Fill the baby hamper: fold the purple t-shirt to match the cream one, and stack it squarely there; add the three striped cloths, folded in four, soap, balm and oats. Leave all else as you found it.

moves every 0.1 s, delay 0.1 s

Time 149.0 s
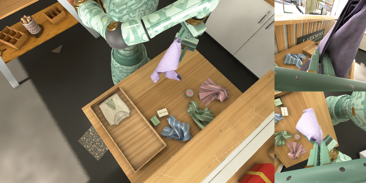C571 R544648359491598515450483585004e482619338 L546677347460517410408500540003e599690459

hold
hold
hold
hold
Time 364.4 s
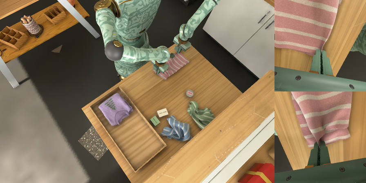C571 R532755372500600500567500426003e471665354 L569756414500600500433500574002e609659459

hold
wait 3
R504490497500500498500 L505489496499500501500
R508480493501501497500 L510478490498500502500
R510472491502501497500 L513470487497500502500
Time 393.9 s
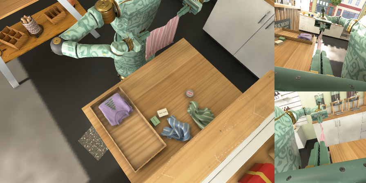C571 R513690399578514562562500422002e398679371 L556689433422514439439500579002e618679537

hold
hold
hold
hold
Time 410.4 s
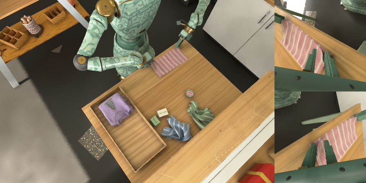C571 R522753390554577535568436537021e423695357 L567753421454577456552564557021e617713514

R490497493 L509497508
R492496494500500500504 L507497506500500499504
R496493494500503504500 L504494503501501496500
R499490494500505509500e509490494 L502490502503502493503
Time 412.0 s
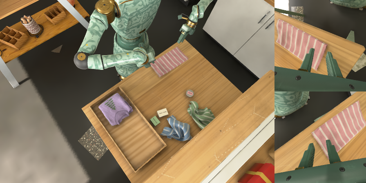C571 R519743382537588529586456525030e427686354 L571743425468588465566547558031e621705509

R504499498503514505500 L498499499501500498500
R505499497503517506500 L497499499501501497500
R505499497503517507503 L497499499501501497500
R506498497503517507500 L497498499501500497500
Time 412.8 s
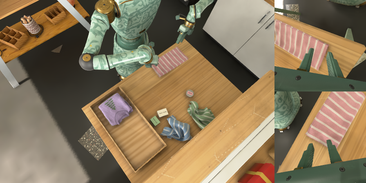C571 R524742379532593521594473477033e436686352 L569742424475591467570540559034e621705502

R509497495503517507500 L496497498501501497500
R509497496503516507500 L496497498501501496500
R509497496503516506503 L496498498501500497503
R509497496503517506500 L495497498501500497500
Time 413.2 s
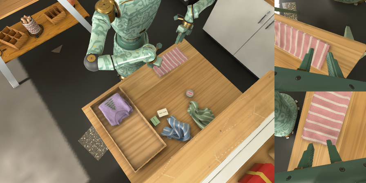C571 R527741377527594518588483456033e441685351 L567742423479593469572536559034e621704499

R510497496503517507500 L495497498501500497500
R510497495503517507500 L495497498501501497500
R510497496503517506500 L495498498501501497500
R509497497503517506500 L495498497501500497500
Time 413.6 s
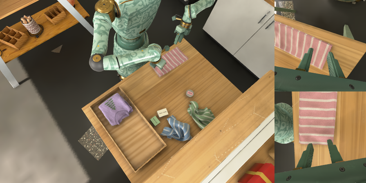C571 R532740375522596517575494434036e448684350 L565741422483594470574532559037e621703493

R509497497503516507500 L494498497501500497500
R510497497503516507500 L494498497501500497500
R510497499503517506503 L495498497501500497503
R509497499502517506500 L495498497500501497500
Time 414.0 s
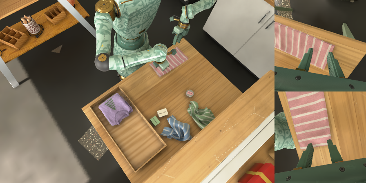C571 R536739374516597517557504418036e455684350 L563740421487595472576528559037e620702488

R508498499502517507500 L494498497501501497500
R508498500503517507500 L494498496501500497500
R508498501503516506500 L494499496501500497500
R508498502503516506500 L494499496501500497500
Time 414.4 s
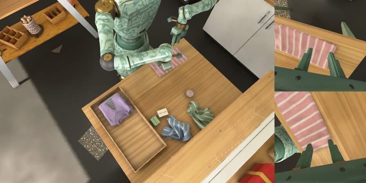C571 R540738373511598517533513406039e462683351 L561740419491596473577524559040e619700482

R508499503503517506500 L495499496501500497500
R508500504502517506500 L494500495501501497500
R508501504500518506500 L493501495501501497500
R509503505499518506500 L492501494501500497500
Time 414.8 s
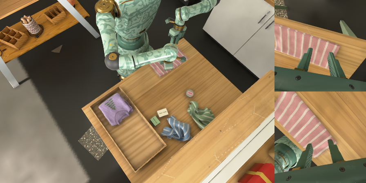C571 R543738375506598518507518402039e467683352 L558740417495597475579519559040e618699475

R510504506499518506500 L491502493501500496500
R511505507499517506500 L491504493501501497500
R511505508499517506500 L490505492501501497500
R512505509499518506500 L490504491502501497500e491491481
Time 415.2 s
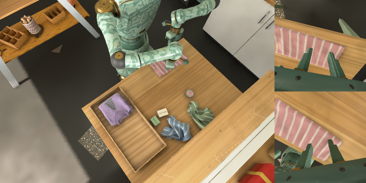C571 R548740377502599516480516403039e475684354 L554741414500597477580514559040e615698468

R512506508499518506500 L489505491502500497500e490489480
R512507508499518506500 L490505492501500497500e490489482
R512507508499517506500 L490505492501501497500e490490482
R511506508499517506500 L491505492501501497500e489492483
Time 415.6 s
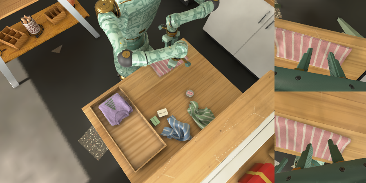C571 R553743381496599515453512413039e483686357 L550744410504598479581509559040e611694460

R510506508499518506500 L491505493501501497500
R509505507499518506500 L492504493501500497500
R508504507499518505500 L493503494502500497500e490493486
R506503506500518505500 L495503495502501497500e491490488
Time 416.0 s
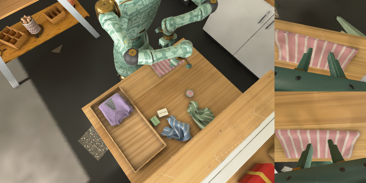C571 R557746384491598515431505428039e490688361 L546746407509598481581504558040e606691453

R504502504500516505500 L496502497501501497500e492491491
R503501502499510504500 L497501499e495495495
hold
hold
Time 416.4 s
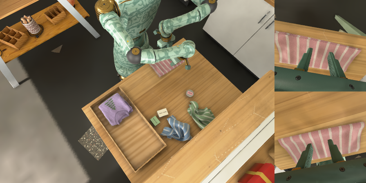C571 R559747385488598517418500443039e494689364 L545747405512598483582500557040e603688449

R499499500
hold
R499503501500500499500 L500503499
R499508501499499499503 L500508498501499500500
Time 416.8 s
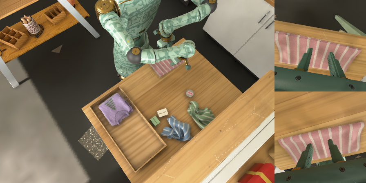C571 R559747385488598517418500442039e494689364 L545747405512598483582500557040e603688449

R498512501499499499500 L500511497502499501500
R498513502499499499500 L500512497502499501503
R499511502499499498500 L500511498501499501500
R499509502 L500508498
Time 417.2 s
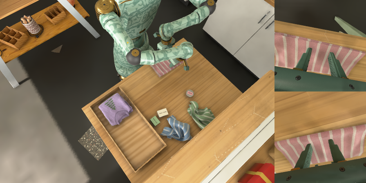C571 R559752386489598515419500441042e493691363 L545752404511598485581500559043e602691449

R499505501 L500504499
R499501500499500500500 L500501500501500500500
hold
hold
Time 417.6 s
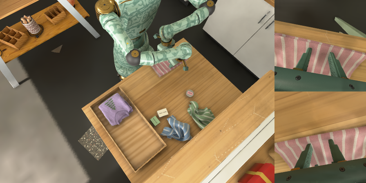C571 R558754386490599514419500441042e493693363 L545754403510599486581500559043e602692449

R500500501 L499500501
R500502501 L499502501
R500504500 L499504501
R500504500 L500504500
R500505501 L500505500499500500500
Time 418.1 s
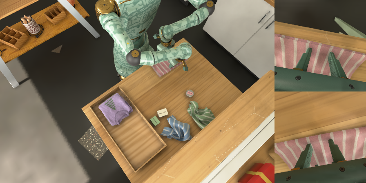C571 R558755386490599514419500441042e493694364 L545755403510599486581500559043e601693449

R500505501 L500505501
R500505501 L499504501
R500499500 L500499500500500500497
L500499501500500500490
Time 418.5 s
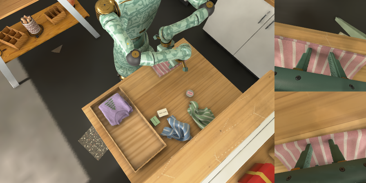C571 R558757386490599514419500441042e493695364 L545756403510598485581500559042e602694449

R500498500
L499500501500500500509
hold
L500500500
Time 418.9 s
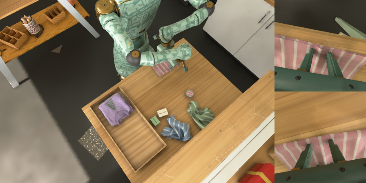C571 R558757386490599514419500441042e493695364 L545756403510598485581500559039e602694449

hold
hold
R499501501 L500501500
R499503501
R500503500 L500502500
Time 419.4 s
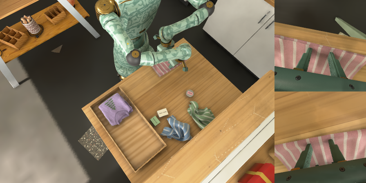C571 R558757386490599514419500441042e493695364 L545756403510598485581500559041e602694449

R500503500 L500502500501499500500
R499503501500500501493 L500502500501499500494
L500502500
R500503500 L500502500500500500497
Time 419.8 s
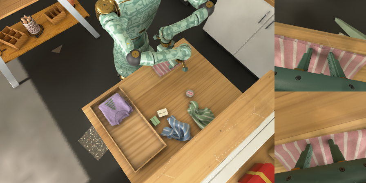C571 R558758386490599514419500441041e493695364 L545756403510599486580500559036e601694449

hold
R500503500500500500493 L501502500500500500495
hold
R499502500500500500492 L500502501500500499493
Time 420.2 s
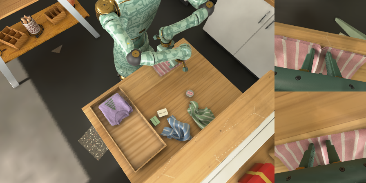C571 R558758386489598514419500441029e494695364 L545756403510599486581500559028e602694449

hold
R499502500500500500492 L500503500501500500493
hold
L501502501500500500497
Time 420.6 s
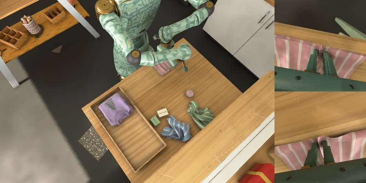C571 R558758386490599514419500441014e493695364 L545756403510598486581500559015e601694449

R500503500
R500503500500500500493 L500502501500500500487
R499502500500500500493
R499502500500500500495 L500503500
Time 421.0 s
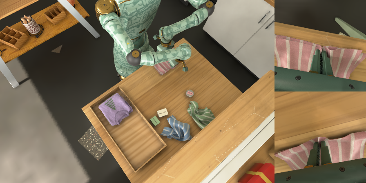C571 R558758386490599514419500441006e493695364 L545756403510598486581500559003e602694449

hold
L500502501
hold
R499503500
hold
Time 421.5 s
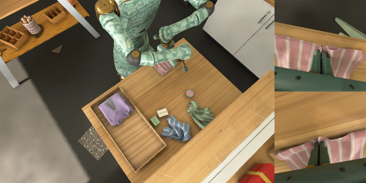C571 R558758386490599514419500441002e493695364 L545756403510598486581500559003e602694449

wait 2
R499499499501500501500 L500499500
R499495499 L500496500501499500500
R499490499500499500500 L500491500
R499486499500499500500 L500487501
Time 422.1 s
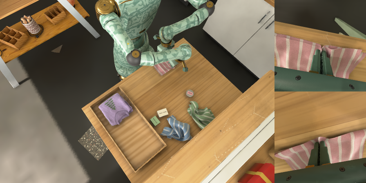C571 R558757386489598514419500441002e493695364 L545756403510599487580500560003e602693449

R500483499 L500484500
R500481499 L500482500
R500479499 L500478499
R500476498 L500476498
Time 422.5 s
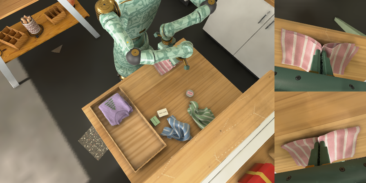C571 R558749385489598514420500440002e493690363 L545748403510599487580500560003e602689448

R501474498 L500474497
R501473497 L500473497
R501472497 L501472497500499499500e499485498
R501471497 L501472496
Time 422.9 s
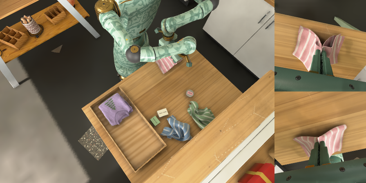C571 R559737384489598515420500440002e493682362 L546735402511599487580500560003e602680447

R502470495 L501470494
R502468493 L502468493
R502467492 L503467492
R503467491 L502467491
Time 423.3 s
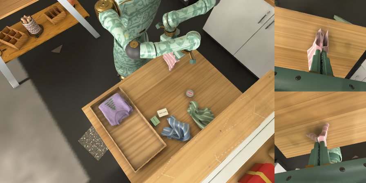C571 R560725381489598515420500440002e494675363 L547724399511599487580499560003e601673447

R502472492 L502471491
R501478494 L501478493
R501487497 L501488496
L500495499
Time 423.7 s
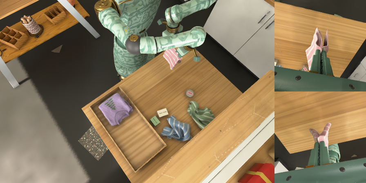C571 R561714378489598515420500440002e494667364 L547713396511599487580499560003e600665447

R500500500
hold
hold
L500500501
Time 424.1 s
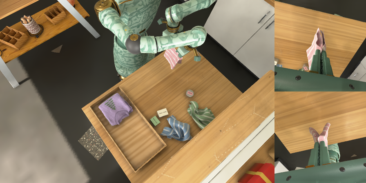C571 R561714378489598515420500440002e495666364 L547713396511599487580499560003e599664447

hold
hold
hold
hold
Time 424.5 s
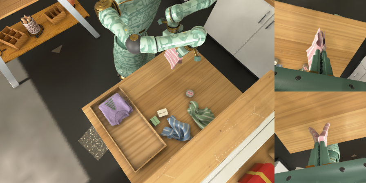C571 R561714378489598515420500440002e494666364 L548713396511599487580499560003e599664447

hold
hold
hold
hold
